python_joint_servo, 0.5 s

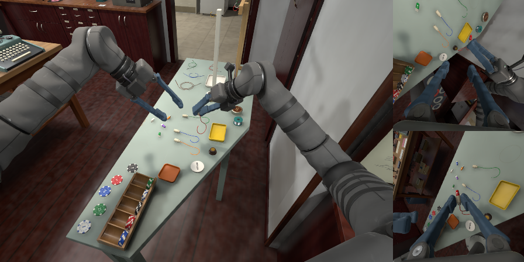R joints 33 40 -19 107 -147 94 6, 622 -231 171, 53 45 -72, 10 -87 -47, 12. L joints 77 9 -63 71 -117 98 23, 581 -121 239, -9 -58 -81, -6 -81 59, 50. Camera 96 -28 629, 67 -24 -71, -35 -94 0
right.servo_j([0.583, 0.690, -0.324, 1.867, -2.572, 1.634, 0.096])
right.gripper.move(0.012)
left.servo_j([1.336, 0.155, -1.091, 1.242, -2.048, 1.709, 0.393])
left.gripper.move(0.050)

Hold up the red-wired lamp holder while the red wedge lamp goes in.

right.servo_j([0.903, 0.639, -0.642, 1.430, -2.523, 1.545, -0.585])
right.gripper.move(0.006)
left.servo_j([1.336, 0.154, -1.092, 1.240, -2.047, 1.710, 0.391])
